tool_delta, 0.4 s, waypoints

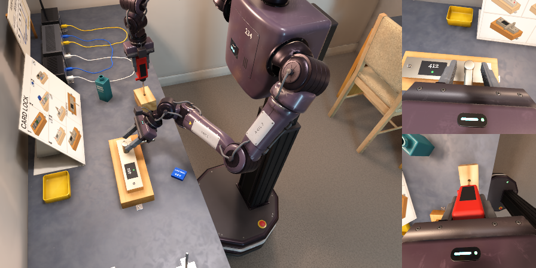R -205 837 1057, 0 100 0, 89 0 46, 42. L -227 941 740, -72 64 -25, -33 1 94, 50. Base. Camera 1066, 4 77 64, 100 -5 0

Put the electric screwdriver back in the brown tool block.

R499502515500500500490 L490501521499500499494 B500500500
